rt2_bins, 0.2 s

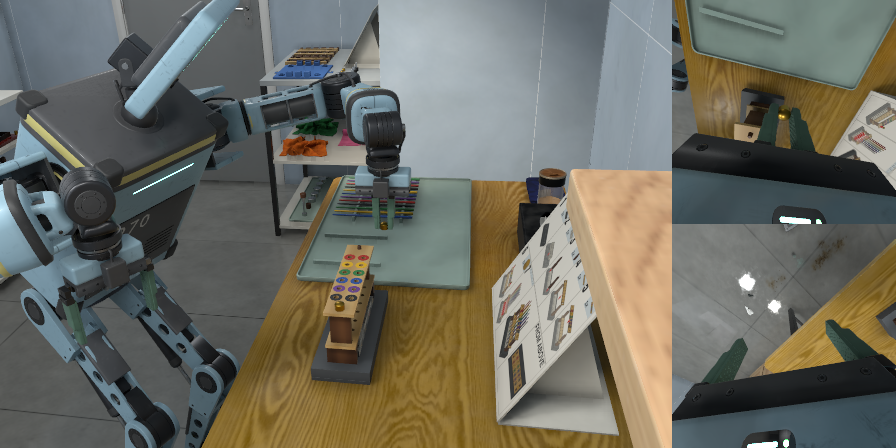R 379 -329 233, 0 0 -100, 25 97 0, 110. L 549 248 174, 0 0 -100, 94 34 0, 17. Base. Camera 1135 -871 804, -48 76 -45, 86 51 -5

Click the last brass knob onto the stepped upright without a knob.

0 128 128 128 128 128 128 0 120 96 135 128 128 128 255 128 128 128
